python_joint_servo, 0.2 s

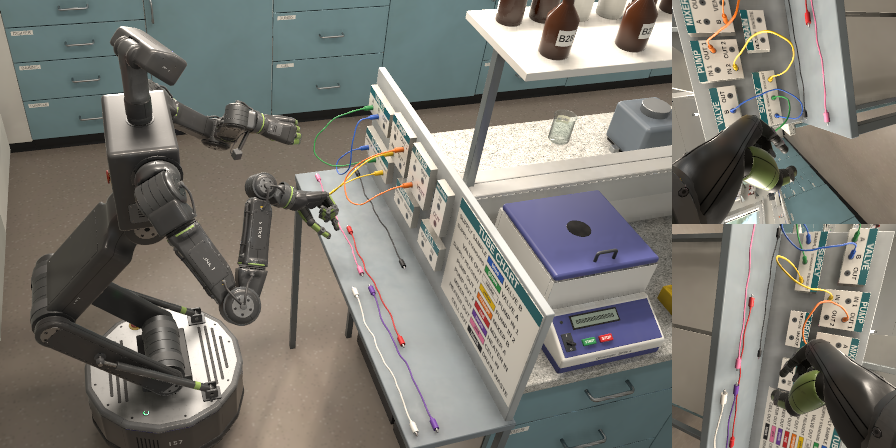R joints 31 39 -24 141 11 -101 -19, 454 -262 147, 49 -63 -60, 79 61 0, 11, tips 15 28 125, 16 65 125, 6 44 74, -10 40 66, -22 39 60. L joints 43 21 -46 136 -5 -115 -15, 453 160 147, 49 64 -60, -79 61 0, 11, tips 15 -28 124, 15 -65 125, 6 -43 74, -10 -40 66, -21 -39 59. Torso joints 369. Base. Camera -15 -1568 1373, 26 71 -66, 96 -29 7
right.servo_j([0.540, 0.673, -0.417, 2.469, 0.191, -1.766, -0.328])
right.gripper.move(0.011)
right.move_thumb(0.015, 0.028, 0.125)
right.move_index(0.016, 0.065, 0.125)
right.move_middle(0.006, 0.044, 0.074)
right.move_ring(-0.010, 0.040, 0.066)
right.move_little(-0.022, 0.039, 0.060)
left.servo_j([0.759, 0.363, -0.795, 2.376, -0.084, -2.012, -0.253])
left.gripper.move(0.011)
left.move_thumb(0.015, -0.028, 0.124)
left.move_index(0.015, -0.065, 0.125)
left.move_middle(0.006, -0.043, 0.074)
left.move_ring(-0.010, -0.040, 0.066)
left.move_little(-0.021, -0.039, 0.059)
torso.move(0.369)
base.move(0.000, 0.000, 0.000)

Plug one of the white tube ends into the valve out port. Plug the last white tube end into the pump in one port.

right.servo_j([0.536, 0.677, -0.412, 2.469, 0.194, -1.762, -0.328])
right.move_index(0.015, 0.066, 0.125)
right.move_ring(-0.010, 0.040, 0.065)
right.move_little(-0.021, 0.039, 0.059)
left.servo_j([0.762, 0.359, -0.799, 2.374, -0.086, -2.015, -0.254])
left.move_middle(0.006, -0.044, 0.073)
left.move_ring(-0.010, -0.040, 0.065)
base.move(0.000, -0.016, 0.000)
